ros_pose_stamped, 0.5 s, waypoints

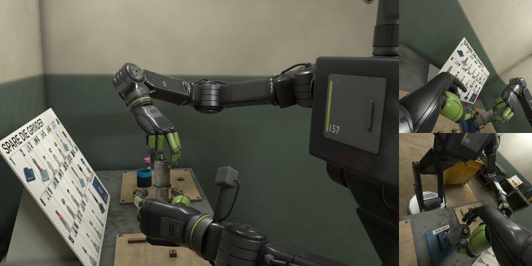R 435 -266 156, -2 0 -100, -48 88 0, 51, tips 15 14 124, 24 79 125, 7 80 126, -10 41 63, -22 40 57. L 499 -25 162, -18 -98 0, -98 18 0, 25, tips 15 -19 124, 15 -74 125, 7 -43 74, -10 -40 66, -21 -39 59. Base. Camera 651 616 415, -33 -92 -20, -94 33 2
right_pose: {position: {x: 0.4353, y: -0.2659, z: 0.1559}, orientation: {x: 0.246, y: -0.969, z: 0.000, w: 0.009}}
right_gripper: {position: 0.0508}
right_thumb: {thumb_x: 0.0148, thumb_y: 0.0138, thumb_z: 0.1243}
right_index: {index_x: 0.0243, index_y: 0.0794, index_z: 0.1251}
right_middle: {middle_x: 0.0066, middle_y: 0.0798, middle_z: 0.1256}
right_ring: {ring_x: -0.0095, ring_y: 0.0405, ring_z: 0.0630}
right_little: {little_x: -0.0218, little_y: 0.0395, little_z: 0.0570}
left_pose: {position: {x: 0.4987, y: -0.0253, z: 0.1622}, orientation: {x: 0.451, y: -0.543, z: 0.452, w: 0.545}}
left_gripper: {position: 0.0246}
left_thumb: {thumb_x: 0.0150, thumb_y: -0.0192, thumb_z: 0.1243}
left_index: {index_x: 0.0148, index_y: -0.0744, index_z: 0.1254}
left_middle: {middle_x: 0.0066, middle_y: -0.0432, middle_z: 0.0739}
left_ring: {ring_x: -0.0099, ring_y: -0.0399, ring_z: 0.0659}
left_little: {little_x: -0.0212, little_y: -0.0394, little_z: 0.0591}
base: {forward: 0.0000, left: 0.0000, turn_left: 0.000}

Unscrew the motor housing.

right_pose: {position: {x: 0.4344, y: -0.2669, z: 0.1558}, orientation: {x: -0.241, y: -0.970, z: 0.001, w: 0.007}}
right_gripper: {position: 0.0512}
right_thumb: {thumb_x: 0.0148, thumb_y: 0.0131, thumb_z: 0.1243}
right_index: {index_x: 0.0242, index_y: 0.0799, index_z: 0.1251}
right_middle: {middle_x: 0.0066, middle_y: 0.0797, middle_z: 0.1256}
right_ring: {ring_x: -0.0095, ring_y: 0.0406, ring_z: 0.0650}
right_little: {little_x: -0.0218, little_y: 0.0396, little_z: 0.0583}
left_pose: {position: {x: 0.4981, y: -0.0259, z: 0.1624}, orientation: {x: 0.452, y: -0.543, z: 0.452, w: 0.545}}
left_gripper: {position: 0.0244}
left_thumb: {thumb_x: 0.0149, thumb_y: -0.0185, thumb_z: 0.1243}
left_index: {index_x: 0.0149, index_y: -0.0750, index_z: 0.1256}
left_middle: {middle_x: 0.0066, middle_y: -0.0432, middle_z: 0.0740}
left_ring: {ring_x: -0.0099, ring_y: -0.0398, ring_z: 0.0659}
left_little: {little_x: -0.0209, little_y: -0.0395, little_z: 0.0591}
